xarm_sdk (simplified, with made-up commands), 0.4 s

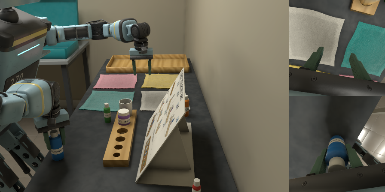R 304 -195 63, 0 0 -100, -77 -64 0, 43. L 564 293 178, 1 -1 -100, -100 -7 -1, 63. Base. Camera 745 -1011 624, -12 91 -40, 99 12 -2
right.set_servo_cartesian([303.8, -194.6, 62.9, 179.8, 0.0, -50.0])
right.set_gripper_position(329)
left.set_servo_cartesian([564.5, 293.5, 178.2, -179.4, -0.7, -86.2])
left.set_gripper_position(488)
base.move(0.0, 0.0, 0.0)

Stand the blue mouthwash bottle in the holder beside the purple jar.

right.set_servo_cartesian([314.0, -190.1, 101.6, 179.8, 0.0, -49.9])
right.set_gripper_position(302)
left.set_servo_cartesian([564.4, 293.5, 178.3, -179.4, -0.7, -86.2])
base.move(0.1, -0.1, 0.0)
